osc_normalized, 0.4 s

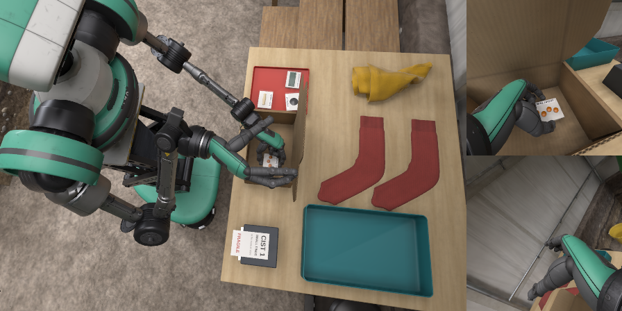R 518 -134 465, 90 44 -7, 44 -90 -1, 96, tips 15 -12 123, 21 106 124, 4 106 125, -13 107 122, -28 104 102. L 508 -46 28, 0 -58 -82, -100 1 0, 33, tips 15 -13 124, 15 -78 125, 6 -45 63, -10 -42 56, -22 -42 51. Base. Camera 501 -318 996, -13 28 -95, 99 12 -10

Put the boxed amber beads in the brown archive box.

[0.000, 0.000, 0.000, 0.000, 0.000, 0.000, -1.00, 0.000, 0.000, 0.000, 0.000, 0.000, 0.000, 0.000, 0.000, 0.000, 0.000, 0.000, 0.000, 0.000, 0.000, 0.000, 0.005, -0.001, -0.036, 0.000, 0.000, 0.000, 0.23, -0.006, 0.113, 0.013, -0.010, -0.114, 0.015, 0.000, 0.000, 0.000, 0.003, 0.001, -0.004, 0.000, 0.000, 0.000, 0.000, 0.000, 0.000]
